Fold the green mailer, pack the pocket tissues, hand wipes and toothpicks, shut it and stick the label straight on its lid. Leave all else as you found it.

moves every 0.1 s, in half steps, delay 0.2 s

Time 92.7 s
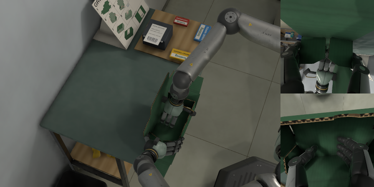C560 R519885444488599501460496409051t500465645i523534646m500534646r477533647e574783492 L509878419534557575409500541126t500572645i523425645m500423644r477422643e522793309

R513426512495502506500t500499500i500499500 Lt500486505i500522506m500510504r500505502
R522410514491502508500i500493498 Lt500483505i500524506m500510504r500509503
R524410515488500509500t500498500i500492498e545454550 Lt500482505r500509503
R527422530484500511500i500494498 Lr500506502
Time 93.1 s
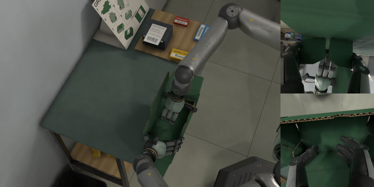C560 R520877445486599499459493409048t500467645i523542649m500533646r477533647e577778497 L509879419534557575409501541126t500572645i523425645m500423644r477421643e522793309

R536438556479502515500 Lt500486504i500518504m500506502r500502501
R543458574475502517500 Lt500490504i500517505m500505503r500501501
R543462579473502517500 Lt500492503i500516504m500505502r500499500
R545464578473502517500 Lt500493502i500515504r500498499
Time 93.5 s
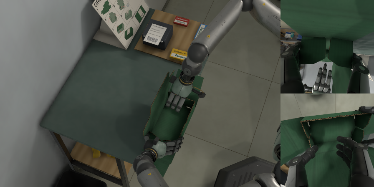C560 R526860452477597488459479411049t500466645i523534647m500533646r477533647e592772513 L509879419534557575409501541126t500573645i523426645m500424644r477424644e522793310

R546462579473502520500e647522564 Lt500489504i500519505r500502501
R545476580473502520500t500503500i500497500m500497500r500496500 Lt500483505i500522506m500508503r500506503
R542502581474502518500t500505500i500493500m500493500r500493500 Lt500482505i500523506r500508503
R541522582473502517500i500494500m500495500r500494500
